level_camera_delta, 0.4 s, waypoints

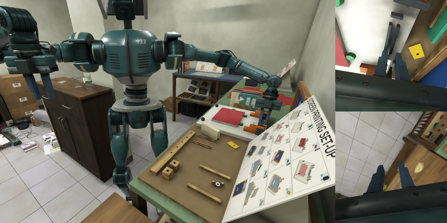R -400 157 474, 1 100 -1, 99 0 12, 29. L 495 391 710, -18 95 -26, 82 0 -57, 16. Base. Camera 450, 0 42 91, 100 1 0

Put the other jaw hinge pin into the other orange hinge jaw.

R500500500 L500500502514500519484 B500500500
